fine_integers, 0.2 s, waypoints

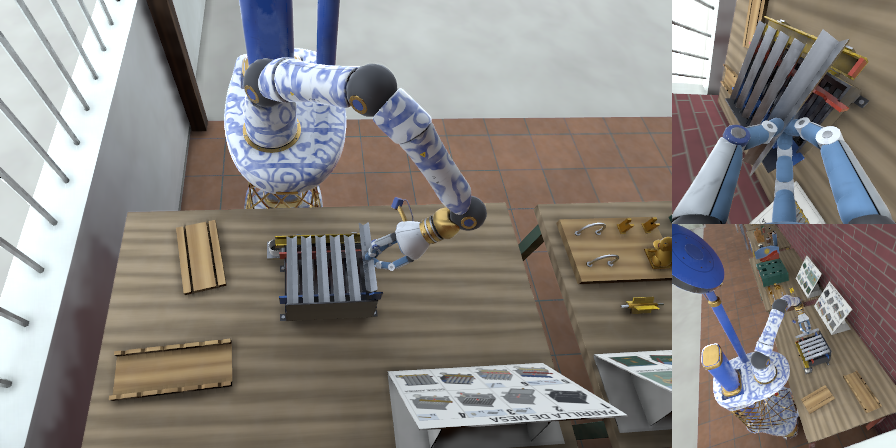R 449 244 178, 7 -73 -68, 8 69 -72, 0, tips 0 -8 146, 5 4 145, -5 4 146. Base. Camera 868 75 1114, -48 8 -87, 6 100 6
44932,24394,17842,633,27970,-12059,0,0,-811,14617,519,429,14508,-512,407,14591,0,0,0

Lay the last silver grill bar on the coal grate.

44826,24626,16023,606,28007,-11993,2437,0,1476,13087,-1886,-1145,12432,2081,-1197,12294,-1,14,1
